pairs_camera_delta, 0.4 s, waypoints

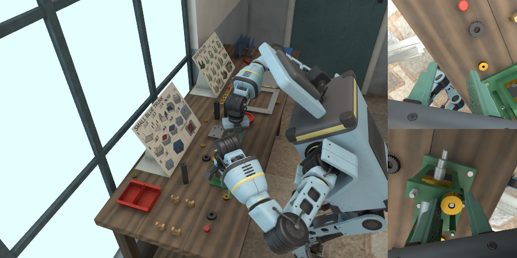R 190 52 1411, 7 78 63, 99 -13 5, 34. L 123 221 1127, 8 78 62, -41 -54 74, 42. Base. Camera 1083, -7 -78 -62

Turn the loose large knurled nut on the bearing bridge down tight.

R: position x=-1 y=+0 z=+1 rotation rx=-4.0 ry=-43.1 rz=-34.3 | L: position x=+0 y=+0 z=+0 | base forward=+0 left=+0 turn_left=+0.0
